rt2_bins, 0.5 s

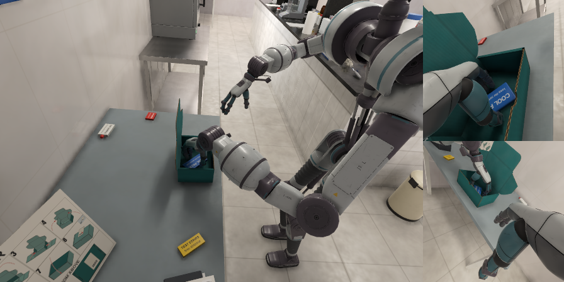R 425 -306 924, 0 0 -100, 87 50 0, 119, tips 22 -13 152, 30 129 154, 6 130 155. L 630 2 803, 0 0 -100, -68 73 0, 72, tips 21 -13 153, 30 -107 155, 6 -104 154. Base. Camera 605 800 1575, -4 -78 -63, -100 -1 8

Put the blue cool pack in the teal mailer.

0 128 128 128 128 128 128 0 128 128 128 128 128 128 128 128 128 125 128 168 128 128 128 100 128 132 128 128 129 128 128 126 128 128 128 128
